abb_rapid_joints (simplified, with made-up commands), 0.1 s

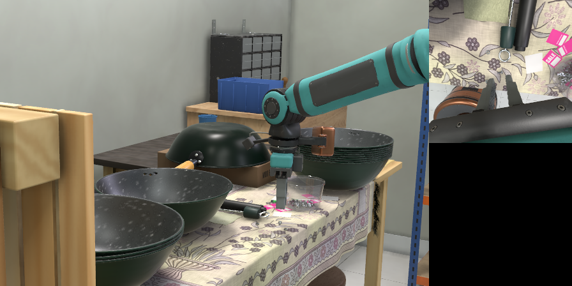R joints -27 14 97 0 69 142, 699 327 55, 0 0 -100, 91 -42 0, 21. Camera -719 845 492, 95 -24 -20, -24 -97 2
MoveAbsJ [-27.1,13.8,97.2,0.1,68.9,142.0], v10, fine, tool0;
g_MoveTo 21.1;

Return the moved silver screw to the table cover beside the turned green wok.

MoveAbsJ [-27.1,14.8,99.8,-0.1,65.3,142.1], v300, fine, tool0;
